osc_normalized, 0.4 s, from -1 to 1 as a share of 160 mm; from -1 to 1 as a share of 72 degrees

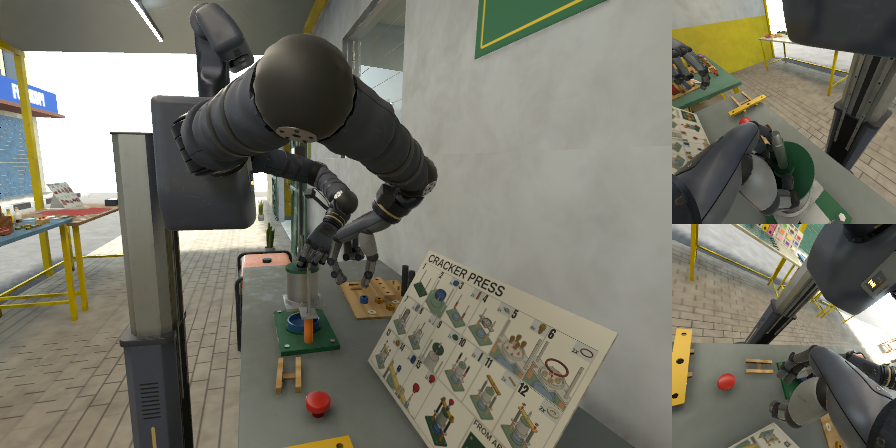R 319 -265 252, 0 0 -100, -80 61 0, 32, tips 15 23 125, 24 70 125, 7 70 126, -10 40 66, -21 39 59. L 250 33 190, -45 17 -88, 33 94 1, 19, tips 17 -23 107, 18 -69 109, 6 -45 63, -10 -42 56, -22 -42 51. Base. Camera 162 -871 466, 20 97 -17, 98 -20 1

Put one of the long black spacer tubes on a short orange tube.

[0.000, 0.000, 0.000, 0.000, 0.000, 0.000, 0.34, 0.000, 0.000, 0.000, 0.000, 0.000, 0.000, 0.000, 0.000, 0.000, 0.000, 0.000, 0.000, 0.000, 0.000, 0.000, 0.002, -0.001, 0.004, 0.000, 0.000, 0.000, 0.44, -0.007, 0.018, -0.006, -0.009, -0.027, -0.006, 0.000, 0.003, 0.057, 0.002, 0.012, 0.050, -0.001, 0.008, 0.034, 0.000, 0.000, 0.000]
